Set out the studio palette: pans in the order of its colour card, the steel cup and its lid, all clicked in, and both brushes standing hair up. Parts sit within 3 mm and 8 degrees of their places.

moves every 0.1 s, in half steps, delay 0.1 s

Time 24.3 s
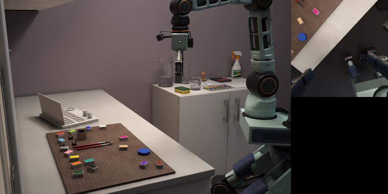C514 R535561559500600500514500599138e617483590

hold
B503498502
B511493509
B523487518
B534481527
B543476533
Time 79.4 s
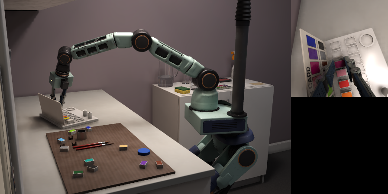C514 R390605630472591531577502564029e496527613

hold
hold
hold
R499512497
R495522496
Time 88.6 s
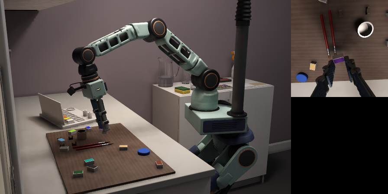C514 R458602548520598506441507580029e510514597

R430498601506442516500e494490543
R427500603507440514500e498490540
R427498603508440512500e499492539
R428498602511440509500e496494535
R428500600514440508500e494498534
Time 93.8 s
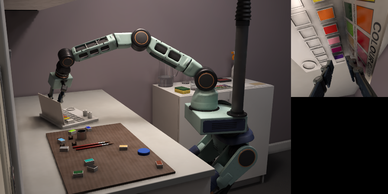C514 R389602630463587534430497429037e497522629

R576490426495446491500
R578498425494440493500
R578502427496438494500
R571504431497438497500
R571504431496438500500
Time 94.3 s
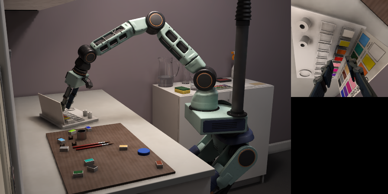C514 R408602612456589511472498404037e511507636

R571502433497438503500
R571504431499438506500
R573506427498438510500
R576506426497440512500
R571508431499448513500
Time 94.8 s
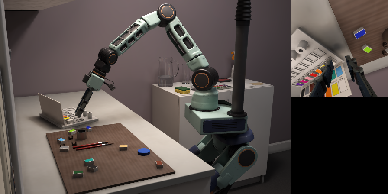C514 R430603591452586480535498407037e526497646

R560512437499460513500
R545518452499474508500
R529520469498486504500
R513514484
hold
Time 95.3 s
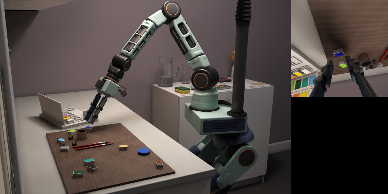C514 R441607580451582469555501416037e530495644

hold
hold
hold
R496514498500500500506
R493526497
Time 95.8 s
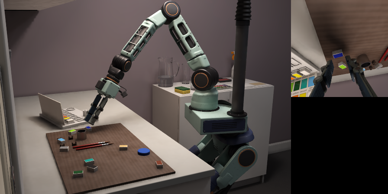C514 R441608580452582469555501416037e529495643

R492528494
R494522498
R496512498
hold
hold
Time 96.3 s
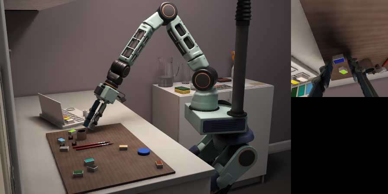C514 R439613579452582469555501416043e525496639

hold
R500500500501500498476
hold
hold
hold
hold
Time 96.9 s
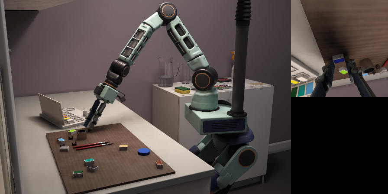C514 R439613579452582470555501416029e525497640

hold
hold
hold
R499490502
R498470504500502500500
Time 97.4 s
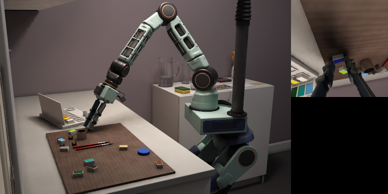C514 R439613579452582469555501416029e525497640

R486460518501508498500
R467464536501518494500
R443474556500532491500
R426484575500546489500
R420490583502556490500
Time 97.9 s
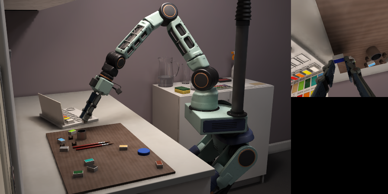C514 R432605587452585477543499409029e526497645

R419494587504564491500
R420496583505564493500
R422496579505564498500
R425496578504564502500
R424496580504566506500
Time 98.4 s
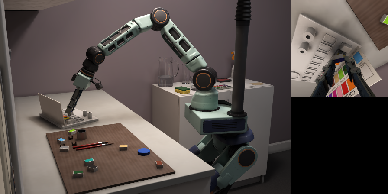C514 R411603609454589505487499401029e515504638

R418498584507566509500
R415500585508562512500
R419502581507554514500
R429504574507544514500
R442510558506532511500
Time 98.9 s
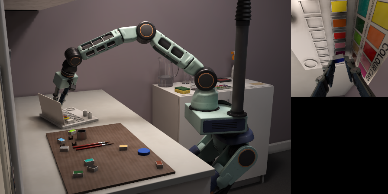C514 R387603633460584536431499427029e496524627

R458516541503518508500
R476516525
R492508509
R499502502502500501500
R500500500
